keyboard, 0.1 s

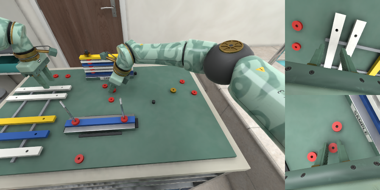R -142 394 417, -46 88 10, 18 -1 98, 23. L -423 359 420, 0 100 1, 6 1 -100, 41. Base. Head -4 46. Camera 423, 0 73 69, 100 0 0

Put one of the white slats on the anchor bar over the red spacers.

R> x5 L> a2 f7
